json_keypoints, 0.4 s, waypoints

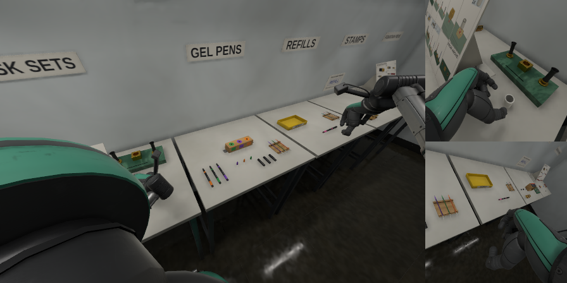R 728 -93 267, 0 -1 -100, 100 9 0, 26, tips 16 19 107, 16 76 108, 6 43 75, -10 40 66, -22 39 60. L 242 506 74, 55 46 -70, 64 -77 1, 29, tips 15 -16 124, 15 -77 126, 6 -43 74, -10 -40 66, -22 -39 60. Base. Head 35 38. Camera 83 50 581, 63 45 -63, 57 -82 -2
{"right": {"points": [728.1, -91.7, 387.2, 704.6, -94.7, 267.3, 750.6, -90.6, 267.1], "thumb": [15.9, 18.5, 106.7], "index": [16.1, 76.0, 108.0], "middle": [6.2, 43.4, 74.6], "ring": [-10.0, 40.2, 66.0], "little": [-21.5, 39.3, 59.6]}, "left": {"points": [176.6, 451.4, 158.0, 258.2, 487.4, 74.1, 226.7, 524.9, 73.8], "thumb": [15.2, -16.3, 124.5], "index": [14.9, -77.1, 125.6], "middle": [6.1, -43.3, 74.5], "ring": [-10.1, -40.0, 66.3], "little": [-21.5, -39.3, 59.8]}, "base": [0.0, 0.0, 0.000], "head": [0.611, 0.656]}

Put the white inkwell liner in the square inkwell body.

{"right": {"points": [728.2, -91.5, 387.3, 704.4, -94.6, 267.4, 751.0, -90.4, 267.2], "thumb": [16.0, 18.4, 106.8], "index": [15.8, 76.1, 108.0], "middle": [6.2, 43.1, 74.1], "ring": [-10.1, 40.3, 65.6], "little": [-21.3, 39.3, 59.7]}, "left": {"points": [206.3, 480.7, 123.8, 288.0, 516.1, 39.8, 257.2, 553.9, 39.9], "thumb": [15.3, -15.5, 124.5], "index": [14.5, -77.4, 125.3], "middle": [6.1, -43.4, 74.8], "ring": [-10.1, -40.0, 66.7], "little": [-21.2, -39.3, 60.0]}, "head": [0.611, 0.655]}
